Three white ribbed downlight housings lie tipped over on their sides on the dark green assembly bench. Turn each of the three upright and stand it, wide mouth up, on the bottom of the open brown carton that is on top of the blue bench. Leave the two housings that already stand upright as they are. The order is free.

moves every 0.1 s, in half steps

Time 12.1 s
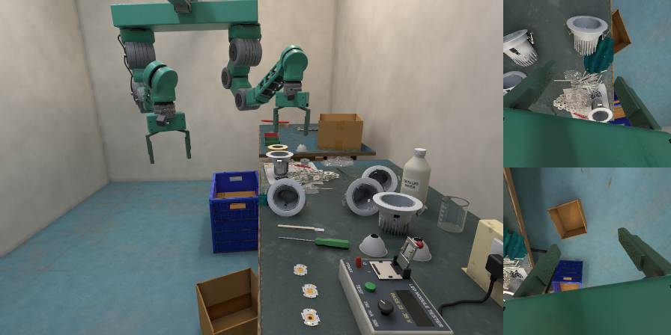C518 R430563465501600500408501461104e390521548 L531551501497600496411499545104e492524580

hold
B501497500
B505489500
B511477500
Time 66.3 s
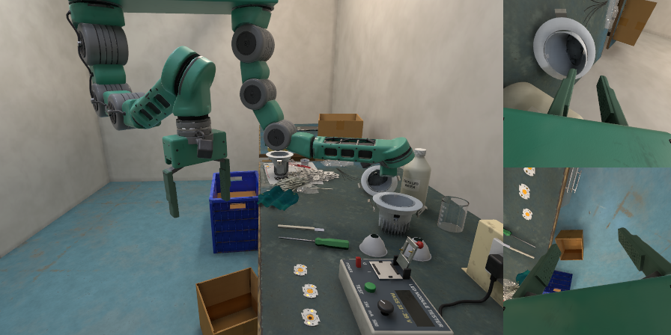C518 R470563377501600500420501439104e411521448 L623588511526546585513411544036e521550495

L506518522500500500500
hold
hold
hold
hold
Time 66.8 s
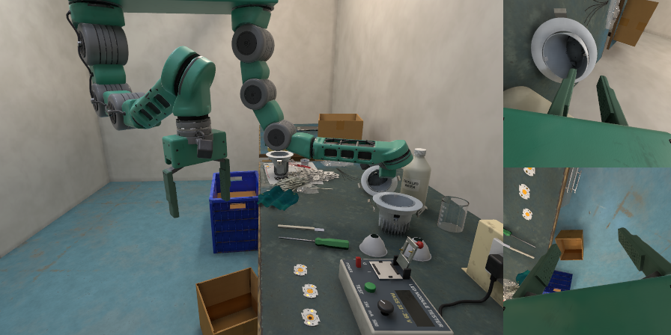C518 R470563377501600500420501440104e411521448 L624590512526546585513411544036e521550496

L502510517500496497500
L504520534500494493500
L507524543500494493500
L508522542501496496500
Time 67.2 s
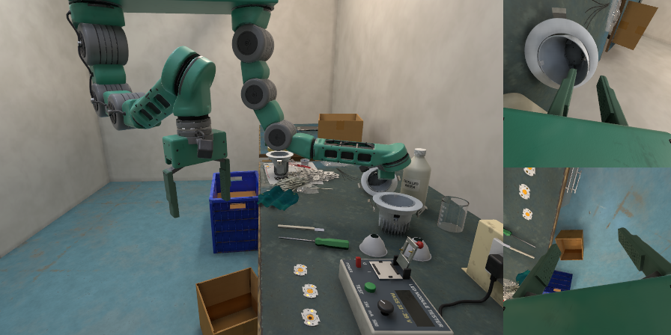C518 R470563377501600500420501439104e411521448 L625593518525544586509410544036e522551497

L510520540500498497500
L509520537
L510516533501500498500
L508514526
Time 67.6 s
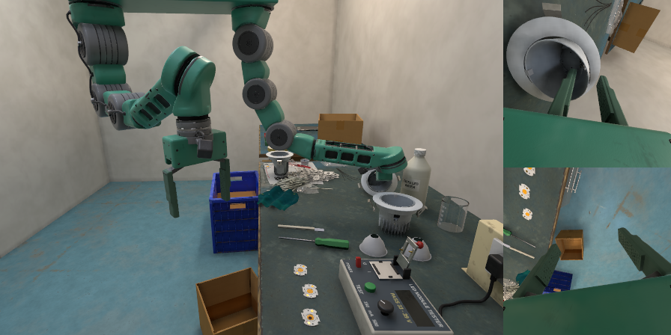C518 R470563377501600500420501439104e411521448 L627597526524544587507410544036e523551499

L505508514500500500500
L501502506
hold
L500500500500500500464
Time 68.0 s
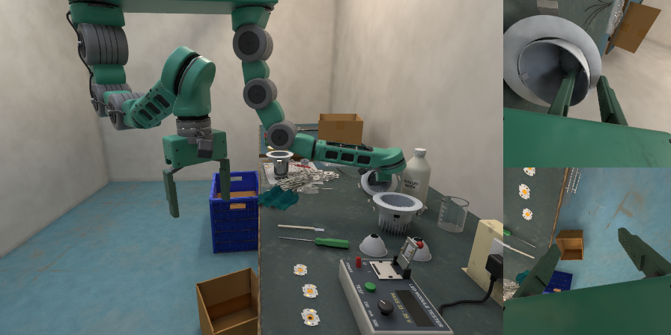C518 R470563377501600500420501439104e411521448 L627598528524544587507410544036e523551499

hold
hold
hold
hold
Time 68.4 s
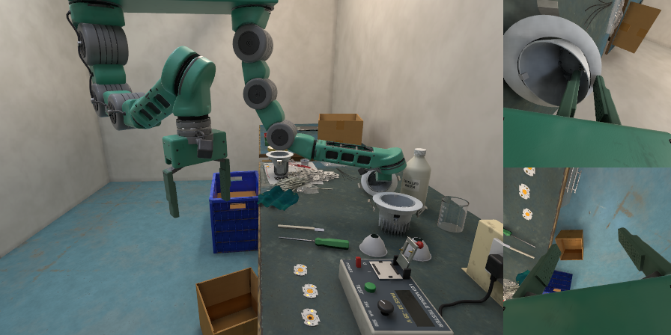C518 R470563377501600500420501439104e411521448 L627598528524544587507410544019e523551499

hold
hold
hold
hold
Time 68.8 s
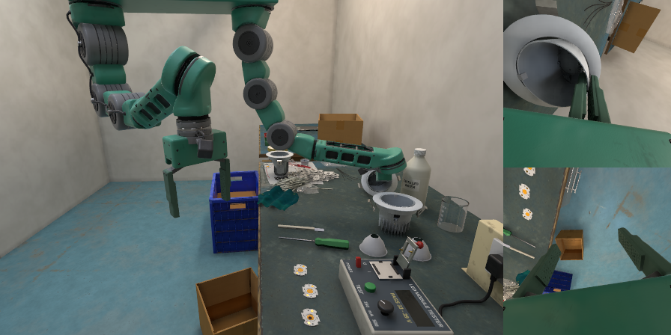C518 R470563377501600500420501439104e411521448 L628598528524543587507410543006e523551499

hold
hold
hold
L498478499497500500500
L498452499
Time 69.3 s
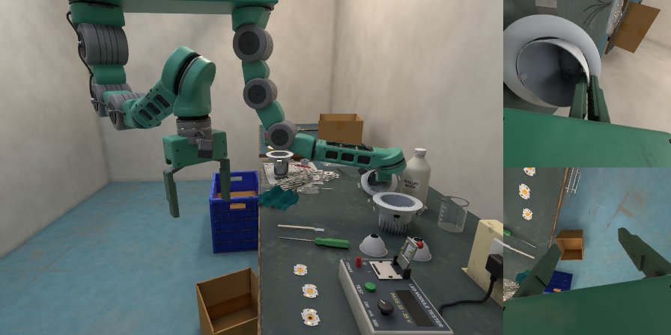C518 R470563377501600500420501439104e411521448 L627597528524544586507410544005e523551499

L504424501496504502500
L509414502494510508500
L512430501492518514500
L513456500490522520500
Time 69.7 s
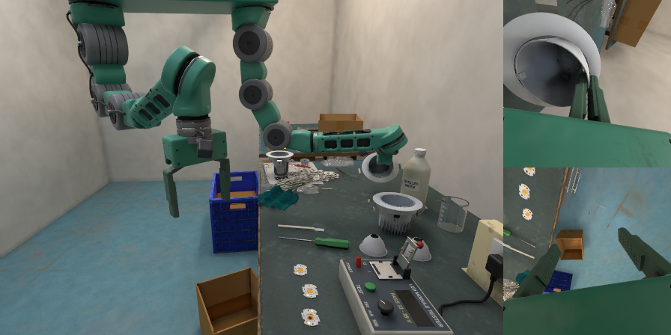C518 R470563377501600500420501439104e411521448 L628582528528550582516414548005e519551500

L512470501489524521500
L513470500489526521500
L511472499489526521500
L510474500487526523500
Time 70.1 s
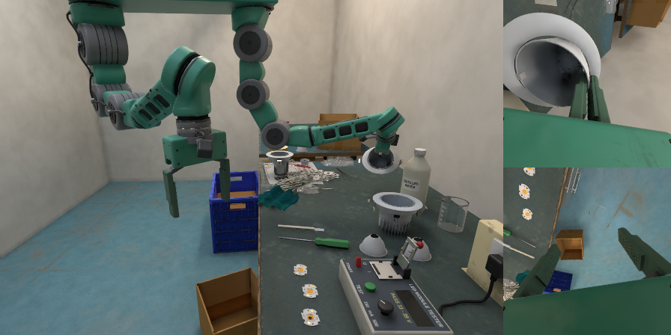C518 R470563377501600500420501439104e411521448 L630576528533562571539423550005e518550502

L510474500487526523500
L510472500487526523500
L510472500486526522500
L510472500486524522500
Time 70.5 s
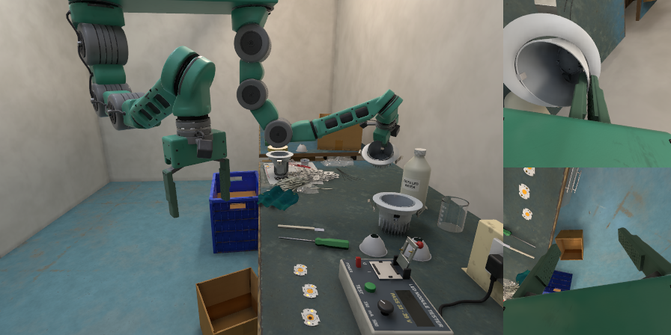C518 R470563377501600500420501439104e411521448 L632571528533575557561437548005e521549503

L508472499489524521500
L507472498487526523500
L506474499487526523500
L507470500487526523500
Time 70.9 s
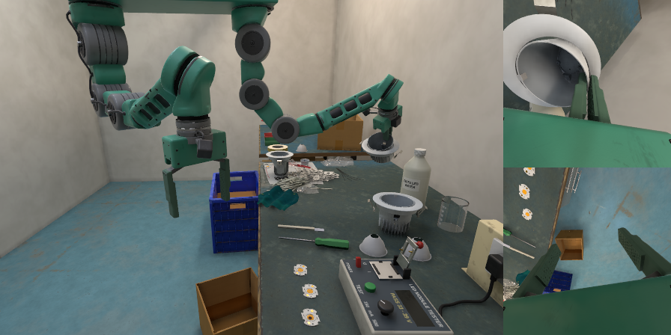C518 R470563377501600500420501440104e411521448 L634566528529585544578453540005e527545504

L507470498487526523500
L507470498486524522500
L506472499485526523500
L504470501487526523500
